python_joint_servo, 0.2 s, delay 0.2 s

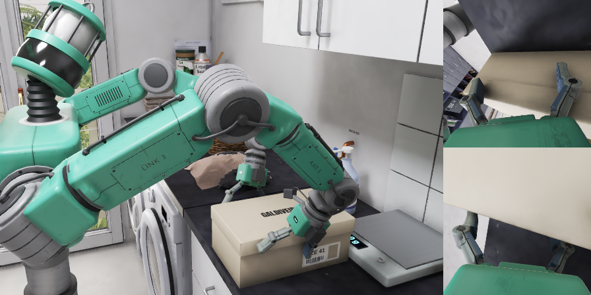R joints 126 11 12 81 5 -66 90, 525 -230 81, -34 33 -88, 94 4 -35, 116. L joints 121 -14 19 67 18 -65 -75, 525 -16 81, -34 -33 -88, 94 -3 -35, 116. Torso joints 335. Base. Camera 99 -911 605, 35 88 -32, 93 -37 0
right.servo_j([2.196, 0.187, 0.201, 1.413, 0.081, -1.153, 1.567])
right.gripper.move(0.116)
left.servo_j([2.111, -0.244, 0.333, 1.173, 0.317, -1.143, -1.312])
left.gripper.move(0.116)
torso.move(0.335)
base.move(0.000, 0.000, 0.000)

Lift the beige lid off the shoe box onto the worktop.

right.servo_j([2.188, 0.178, 0.209, 1.406, 0.091, -1.164, 1.576])
left.servo_j([2.098, -0.249, 0.338, 1.157, 0.324, -1.158, -1.304])
